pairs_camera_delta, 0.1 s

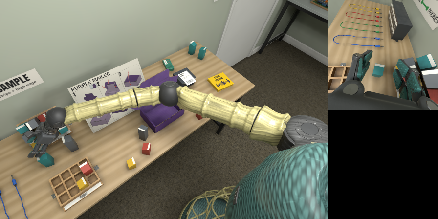R -593 174 890, -68 61 40, -40 -77 50, 66. Base. Camera 1053, 4 -56 -83

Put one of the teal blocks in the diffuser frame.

position x=-3 y=+5 z=+9 | base forward=+0 left=+0 turn_left=+0.0
